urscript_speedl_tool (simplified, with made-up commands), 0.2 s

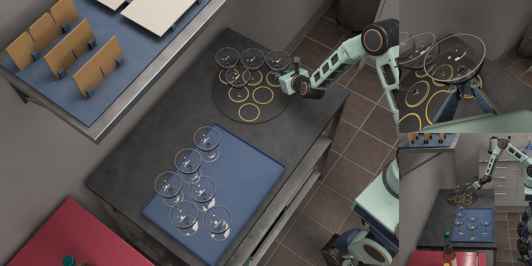R 165 1577 1115, -34 61 71, 90 0 44, 8. Camera 1623, -8 88 48, 100 9 0

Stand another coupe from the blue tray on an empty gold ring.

speedl(in_tool([-0.002, 0.001, 0.000, 0.00, 0.00, 0.00]), a=5)
rq_move(219)
